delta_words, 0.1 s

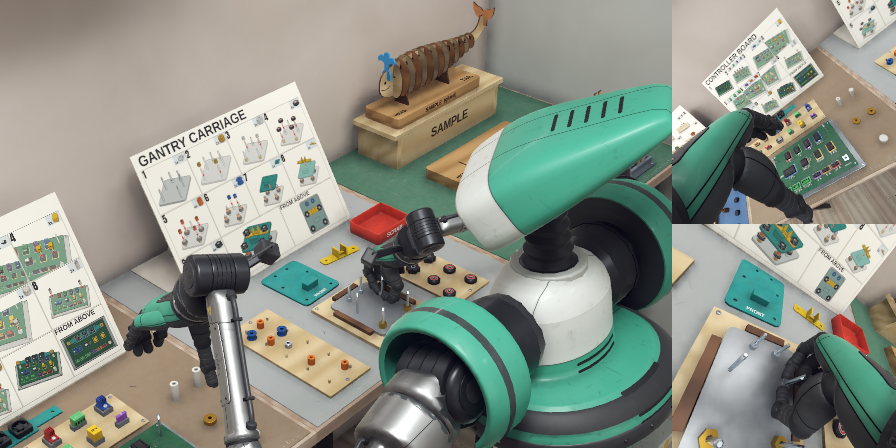R 71 1213 1668, 1 100 0, -54 0 84, 2, tips 17 34 107, 18 57 108, 7 44 68, -10 41 60, -22 40 54. L -216 949 1169, 0 100 0, 73 0 -68, 96, tips 15 12 123, 21 -106 124, 4 -106 125, -13 -107 122, -28 -104 102. Base. Camera 2065, -1 53 85, 100 1 0

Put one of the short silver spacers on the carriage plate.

R right 0 open 2t500498500i500502500m500500500r500500500l500500500 L right 0 B500500500
